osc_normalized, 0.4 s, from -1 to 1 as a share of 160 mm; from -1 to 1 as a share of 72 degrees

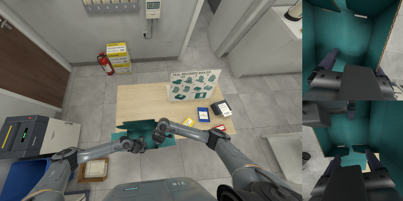R 230 -53 888, 1 0 -100, 99 10 1, 78. L 185 59 816, 2 -21 -98, -100 2 -2, 90. Base. Camera 215 -5 1746, 36 -3 -93, -9 -100 0

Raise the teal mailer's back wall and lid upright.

[-0.032, -0.018, -0.051, 0.000, 0.000, 0.000, -0.66, 0.000, 0.000, 0.000, 0.000, 0.000, 0.000, -0.92, 0.000, 0.000, 0.000]
